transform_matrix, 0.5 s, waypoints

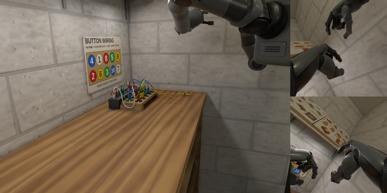R 532 58 1401, 68 46 -57, 47 33 82, 43, tips 17 6 119, 27 87 120, 6 44 75, -13 40 67. L 538 125 1293, 71 -41 -57, -49 29 -82, 12, tips 17 -27 123, 25 -66 125, 6 -43 74, -13 -40 66. Base. Camera -408 941 1226, 84 -47 -27, -49 -87 -2
right matrix: -0.569 0.468 0.676 0.532 0.822 0.333 0.461 0.058 -0.009 0.819 -0.574 1.401; gripper: 0.043; thumb: 0.017 0.006 0.119; index: 0.027 0.087 0.120; middle: 0.006 0.044 0.075; ring: -0.013 0.040 0.067
left matrix: -0.501 -0.491 0.712 0.538 -0.865 0.288 -0.410 0.125 -0.004 -0.822 -0.569 1.293; gripper: 0.012; thumb: 0.017 -0.027 0.123; index: 0.025 -0.066 0.125; middle: 0.006 -0.043 0.074; ring: -0.013 -0.040 0.066
base: 0.000 0.000 0.000

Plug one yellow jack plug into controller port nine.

right matrix: -0.569 0.468 0.676 0.532 0.822 0.333 0.461 0.059 -0.009 0.819 -0.574 1.401
left matrix: -0.501 -0.491 0.713 0.538 -0.865 0.288 -0.410 0.125 -0.003 -0.822 -0.569 1.293; thumb: 0.016 -0.027 0.123; middle: 0.006 -0.043 0.075
base: 0.075 0.002 0.048
